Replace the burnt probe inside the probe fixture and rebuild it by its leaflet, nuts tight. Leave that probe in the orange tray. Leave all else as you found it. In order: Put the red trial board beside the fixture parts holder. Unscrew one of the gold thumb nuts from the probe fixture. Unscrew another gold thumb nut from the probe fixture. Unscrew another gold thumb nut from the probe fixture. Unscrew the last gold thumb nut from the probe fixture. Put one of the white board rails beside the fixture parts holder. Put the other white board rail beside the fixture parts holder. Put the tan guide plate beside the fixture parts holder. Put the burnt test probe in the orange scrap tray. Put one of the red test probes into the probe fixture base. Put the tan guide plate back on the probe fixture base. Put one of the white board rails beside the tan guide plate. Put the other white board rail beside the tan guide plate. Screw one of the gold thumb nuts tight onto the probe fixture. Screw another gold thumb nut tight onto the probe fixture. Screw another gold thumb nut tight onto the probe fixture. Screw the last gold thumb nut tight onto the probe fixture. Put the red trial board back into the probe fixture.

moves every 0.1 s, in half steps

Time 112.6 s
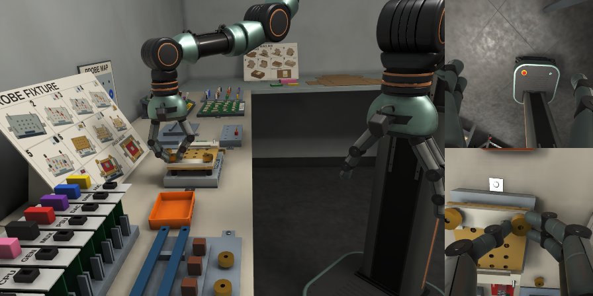C520 R466564424500600500401500485014t500484644i512515645m488515645e530491469 L561556356500600500440500580126t500575645i512426647m488426647e624512402

R500496502498384500500
R500496502498384500500
R500496502500384500500
R500496502500386502500t500522489i500484494
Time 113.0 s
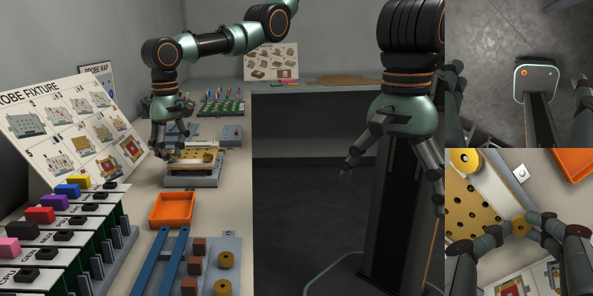C520 R466564424501600500446500416014t500484644i512515645m488515645e530491469 L561556356500600500440500580126t500575645i512426647m488426647e624512402

R500496500500386500500
R500496500500386500500
R500496500498384500500
R500496500498384500500t500521490i500485494m500484493
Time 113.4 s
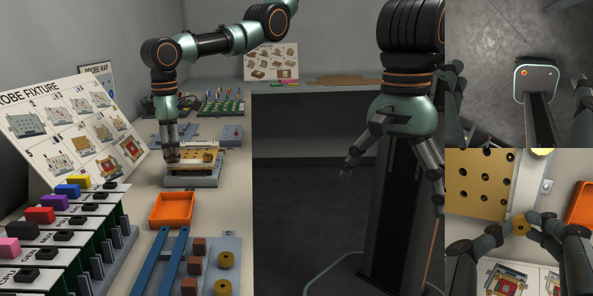C520 R465564425500600500527500404014t500484644i512515646m488515646e530491469 L561556356500600500440500580126t500575645i512426647m488426647e624512402

R500496498500384500500
R502496498500384502500
R502496498500384502500
R502496498500382500500
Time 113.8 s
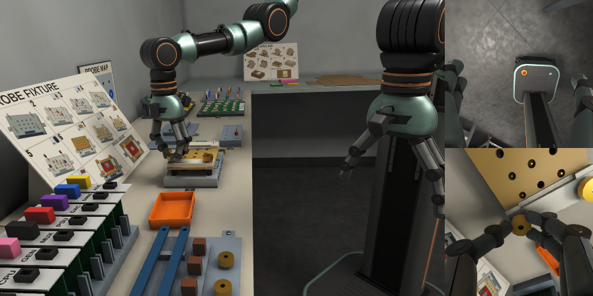C520 R465564424500600500590500456014t500484644i512515646m488515646e530490469 L561556356500600500440500580126t500575645i512426647m488426647e624512402

R504496498500384500500
R504496498498384500500
R504496499500406500500
R504496499500450500500
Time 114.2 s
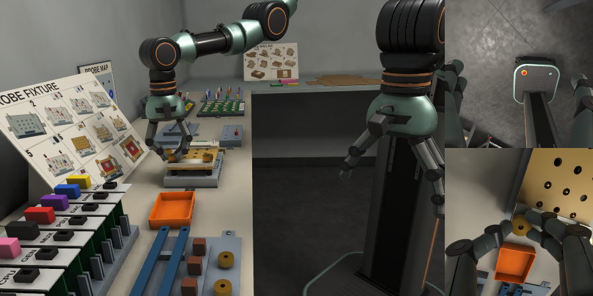C520 R465564424500600500594500533014t500484644i512515646m488515646e529490468 L561556356500600500440500580126t500575645i512426647m488426647e624512402

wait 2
Rt500516493i500488496m500487495
Rt500506498i500495499m500495499
Rt500499500i500501500m500501500
R504496501500502500500t500498500i500502500m500502500
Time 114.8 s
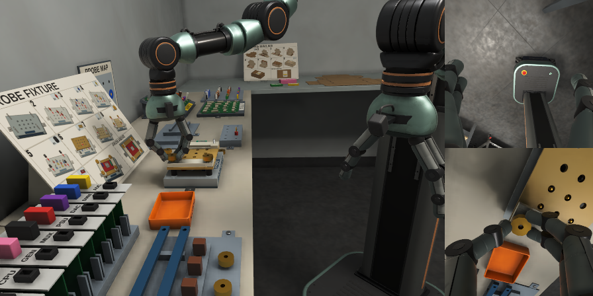C520 R465564424500600500592500539016t500483645i512516646m488516646e529490468 L561556356500600500440500580126t500575645i512426647m488426647e624512402

R504498501500510500500t500497500i500503500m500503500
R502498502500526500500
R502498502500560500500
R502496502500594502500i500501499
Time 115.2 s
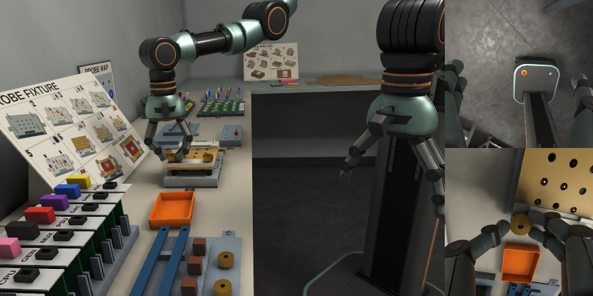C520 R465564424500600500600500509022t500480645i512519647m488519646e529490468 L561556356500600500440500580126t500575645i512426647m488426647e624512402

R504496503500612502500
R504498503500618500500
R502498504500614498500
R502496504500616500500
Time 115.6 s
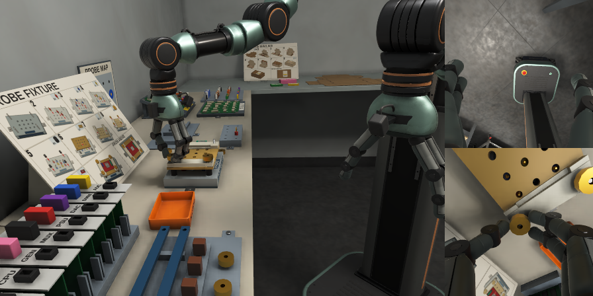C520 R465564424500600500579500439022t500480645i512519646m488519646e530490469 L561556356500600500440500580126t500575645i512426647m488426647e624512402

R504496503500614500500
R506498501500614500500
R504498501500614500500t500499500i500501501m500501500
R504498501500616500500t500498500m500502500
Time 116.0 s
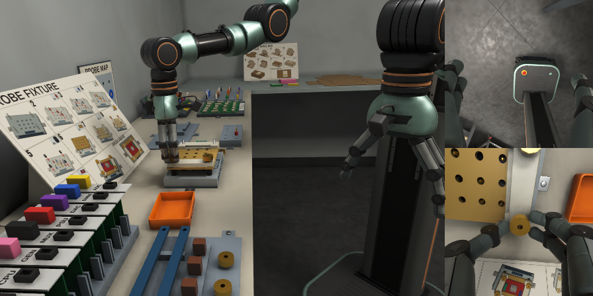C520 R465564424500600500497500400023t500480645i512520646m488520646e530491469 L561556356500600500440500580126t500575645i512426647m488426647e624512402

R504496501500614500500
R504496499500618500500i500501500
R504498499500616500500
R504498499500616500500i500501500
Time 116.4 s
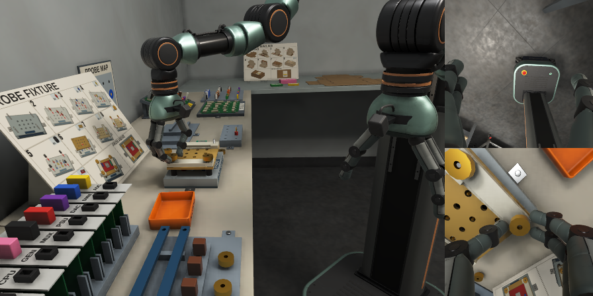C520 R466564424500600500423500437026t500478645i512521646m488521646e530491469 L561556356500600500440500580126t500575645i512426647m488426647e624512402

R504496499500616500500
R504496499500616500500t500499500
R502496500500616500500
R502498500500614500500
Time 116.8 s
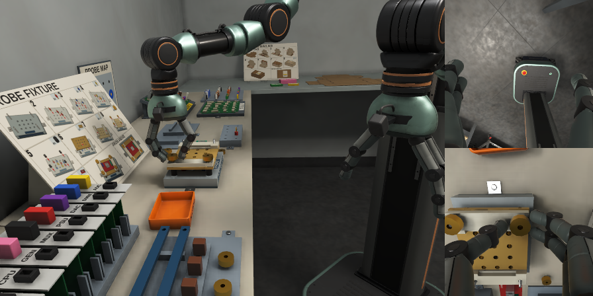C520 R466563424500600500401500516027t500478645i512521646m488521646e530491469 L561556356500600500440500580126t500575645i512426647m488426647e624512402

R502498500500616500500
R502498502500616500500
R502496500500614500500
R502496502500614500500
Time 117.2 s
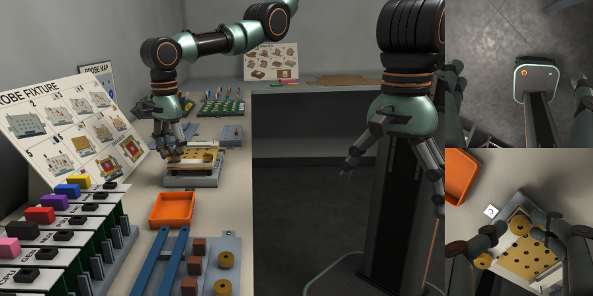C520 R466563423501600500446500584027t500477645i512521646m488521646e530490469 L561556356500600500440500580126t500575645i512426647m488426647e624512402

R502496500500616500500
R500498502500616500500
R500498502500614500500
R500498502500614500500
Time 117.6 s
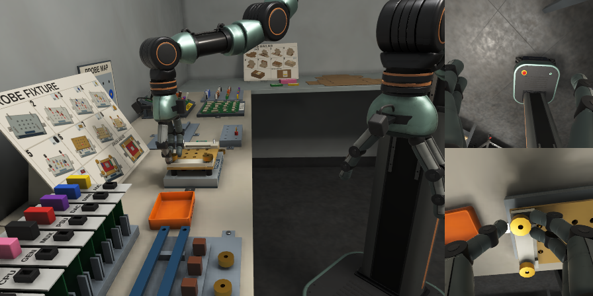C520 R465564423500600499528500596027t500477645i512521646m488521646e530490469 L561556356500600500440500580126t500575645i512426647m488426647e624512402

R502498502502614500500
R502496502502582500500
R502496502500536500500
hold
